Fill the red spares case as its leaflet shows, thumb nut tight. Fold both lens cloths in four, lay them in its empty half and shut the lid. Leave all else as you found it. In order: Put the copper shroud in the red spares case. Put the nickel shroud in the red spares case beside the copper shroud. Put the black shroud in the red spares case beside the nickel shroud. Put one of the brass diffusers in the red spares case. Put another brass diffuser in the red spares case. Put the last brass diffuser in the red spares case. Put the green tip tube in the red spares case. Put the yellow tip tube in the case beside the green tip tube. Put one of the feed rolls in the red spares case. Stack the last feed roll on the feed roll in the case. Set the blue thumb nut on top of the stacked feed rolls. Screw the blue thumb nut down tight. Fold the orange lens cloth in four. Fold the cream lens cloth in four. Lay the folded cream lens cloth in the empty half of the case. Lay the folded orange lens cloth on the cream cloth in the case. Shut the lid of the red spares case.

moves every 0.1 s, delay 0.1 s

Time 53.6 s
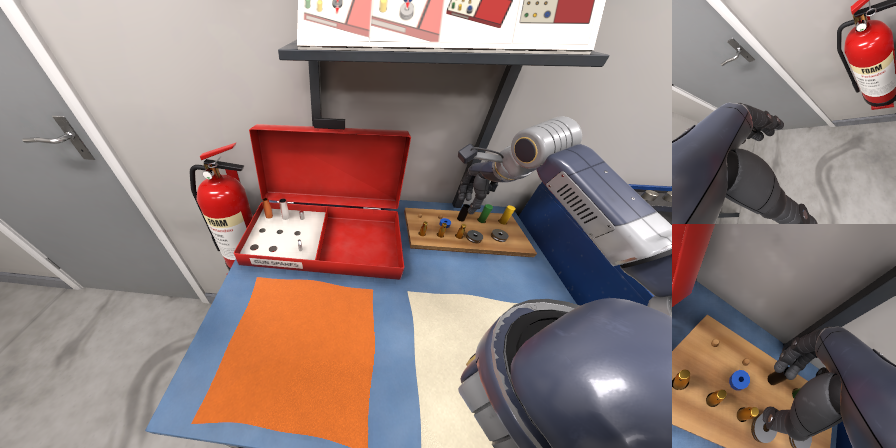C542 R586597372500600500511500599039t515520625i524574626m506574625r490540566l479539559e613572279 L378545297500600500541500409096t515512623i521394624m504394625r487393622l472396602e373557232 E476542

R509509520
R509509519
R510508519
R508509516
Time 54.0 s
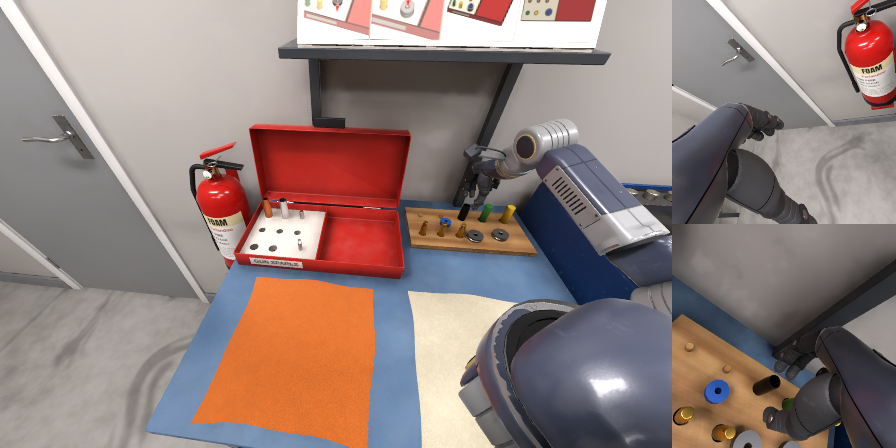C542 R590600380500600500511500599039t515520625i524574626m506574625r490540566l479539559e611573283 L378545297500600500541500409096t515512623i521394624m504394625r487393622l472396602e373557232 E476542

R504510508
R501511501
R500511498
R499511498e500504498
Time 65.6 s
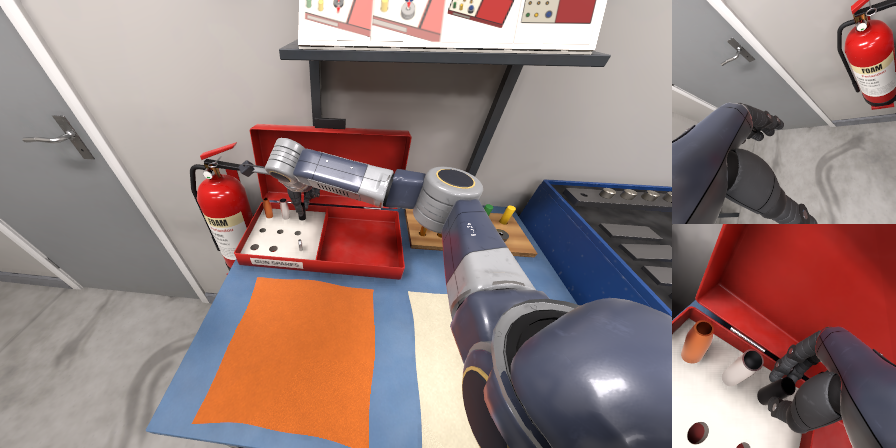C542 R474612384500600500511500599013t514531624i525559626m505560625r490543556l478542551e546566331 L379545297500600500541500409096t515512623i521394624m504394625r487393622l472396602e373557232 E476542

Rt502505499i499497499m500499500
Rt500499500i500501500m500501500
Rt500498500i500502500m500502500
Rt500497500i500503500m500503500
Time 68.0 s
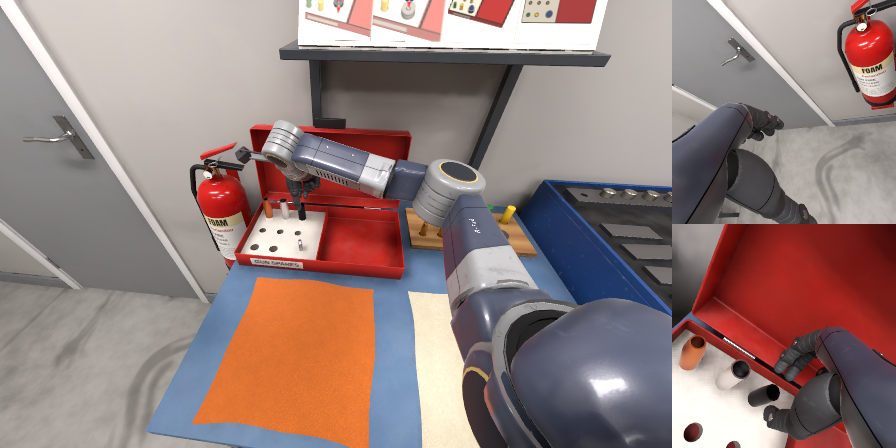C542 R474603383500600499511501599036t515521625i524573625m506572625r490540566l479539560e546563331 L379545297500600500541500409096t515512623i521394624m504394625r487393622l472396602e373557232 E476542

R518487477t500502500m500499500e520492498
R523488470i500499500
R525488469
R533492477l500500501
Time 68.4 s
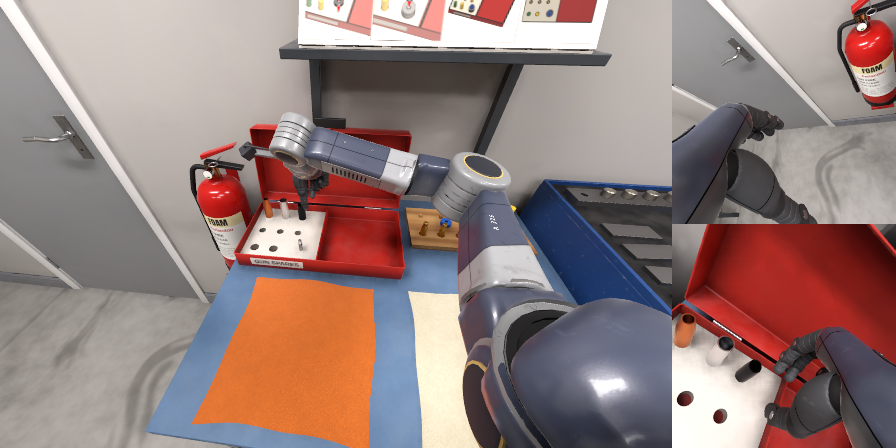C542 R482596372500600500511500599032t515523625i524571625m506570625r490540566l479539559e556559330 L379545297500600500541500409096t515512623i521394624m504394625r487393622l472396602e373557232 E476542

R544497487e541501489
R551500492e547501484
R553500493
R553499492
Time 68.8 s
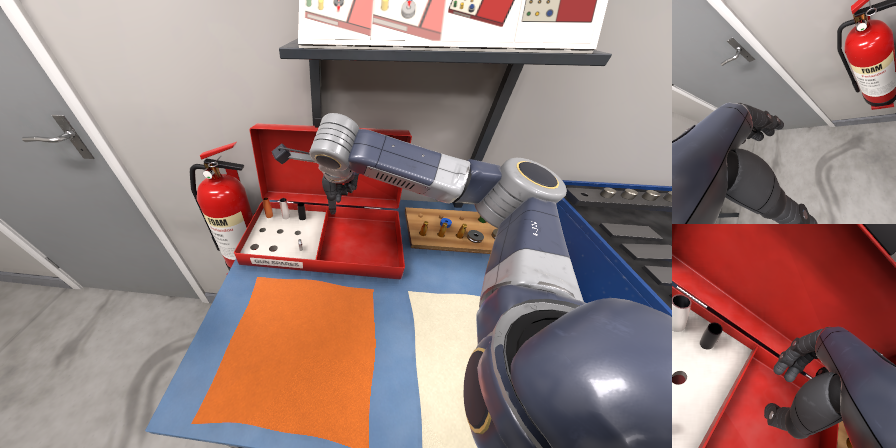C542 R500596368500600500511500599032t515523625i524571625m506570625r490540566l478539560e571559326 L379545297500600500541500409096t515512623i521394624m504394625r487393622l472396602e373557232 E476542

R552499492
R551500492e540507471
R550500493e538505468
R551500493e535506465
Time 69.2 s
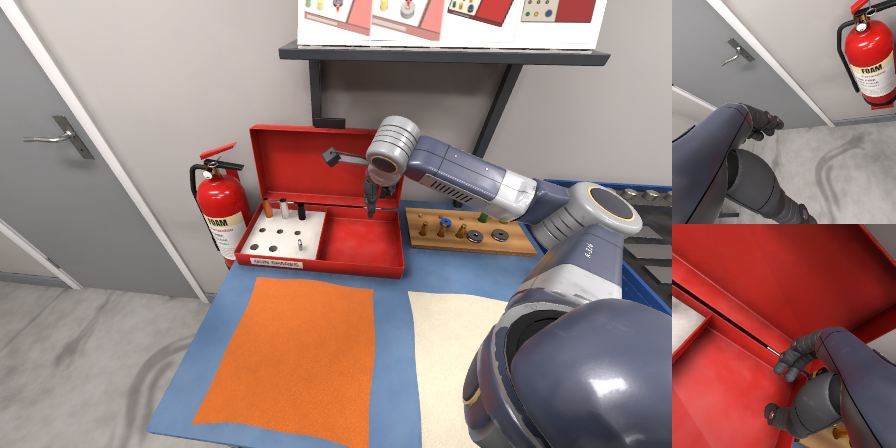C542 R522596365499600500511500599032t515523625i524571625m506570625r490540566l478539560e590563314 L379545297500600500541500409096t515512623i521394624m504394625r487393622l472396602e373557232 E476542

R551500493
R544502498
R536506506
R531508510500500499500e510508483
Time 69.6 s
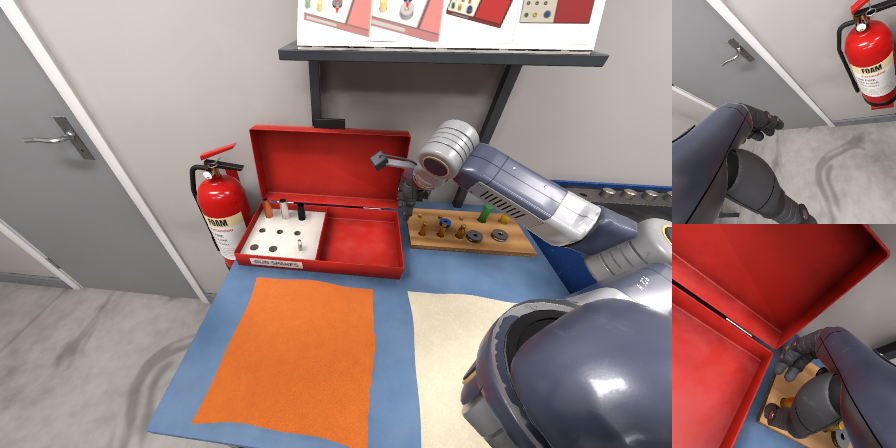C542 R542597364499600499511501599032t515523625i524571625m506570625r490540566l478539560e603567299 L378545297500600500541500409096t515512623i521394624m504394625r487393622l472396602e373557232 E476542

R530508511e508507485
R525511508e506508488
R518515503e505509489
R515517501
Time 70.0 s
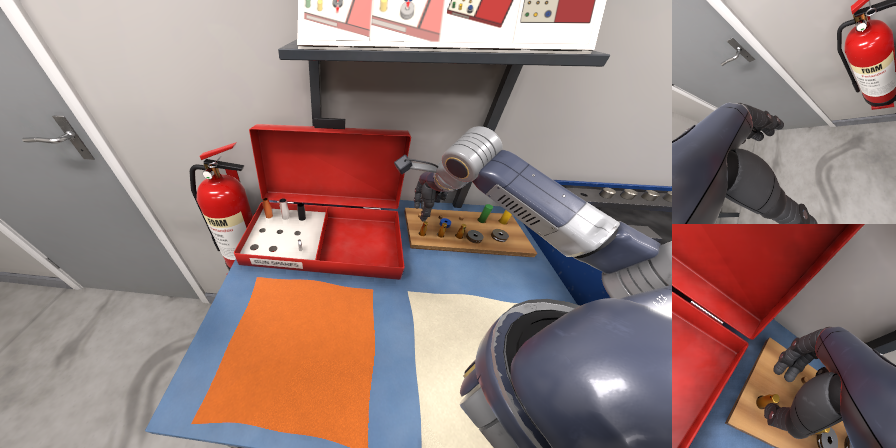C542 R554601368500600499511501599032t515523625i524571625m506570625r490540566l478539560e607571292 L378545297500600500541500409096t515512623i521394624m504394625r487393622l472396602e373557232 E476542

R514517501
R509516501
R503514500
R501513499
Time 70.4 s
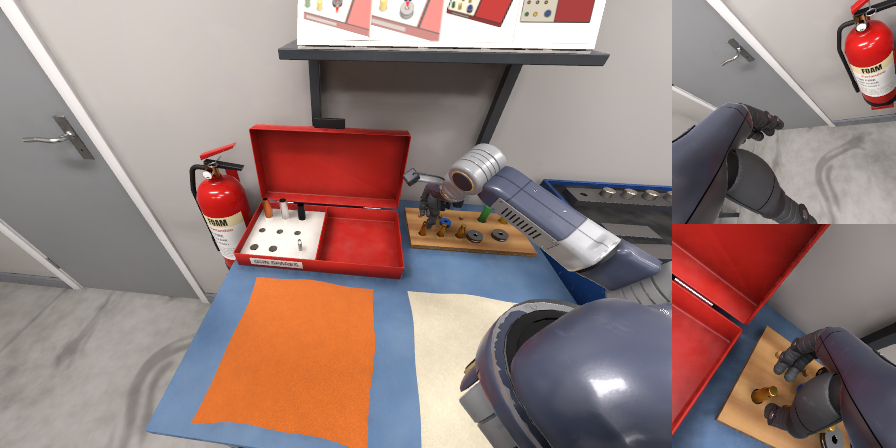C542 R559609369500600499511501599032t515523625i524571625m506570625r490540566l478539560e609576287 L378545297500600500541500409096t515512623i521394624m504394625r487393622l472396602e373557232 E476542

R500513498
R499513499
R499513499
R500508499
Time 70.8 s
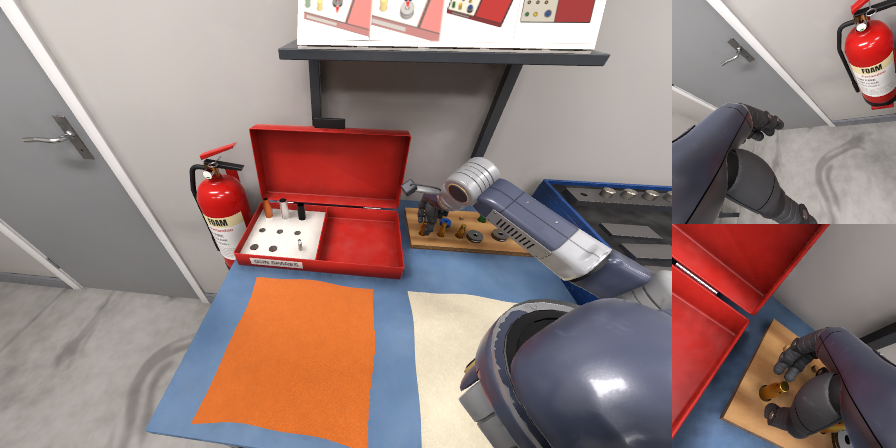C542 R559616369500600499511501599032t515523625i524571625m506570625r490540566l478539560e608581286 L378545297500600500541500409096t515512623i521394624m504394625r487393622l472396602e373557232 E476542

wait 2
R500499499
hold
Rt500506500i500496500m500495500
hold
Rt500506500i500496500m500495500
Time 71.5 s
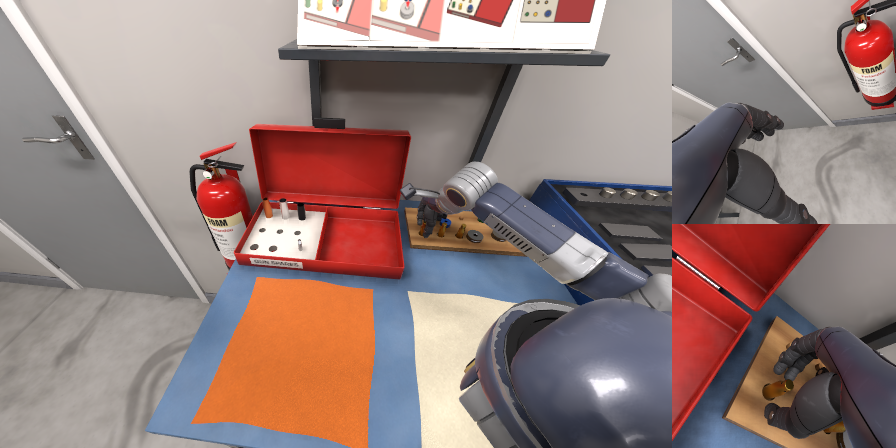C542 R559617369500600499511501599030t515524625i524570625m506570625r490540566l478539560e608581286 L378545297500600500541500409096t515512623i521394624m504394625r487393622l472396602e373557232 E476542

Rt500505500i500496500m500495500
Rt500505500i500496500m500495500
Rt500505500i500496500m500495500
Rt500505500i500496500m500495500
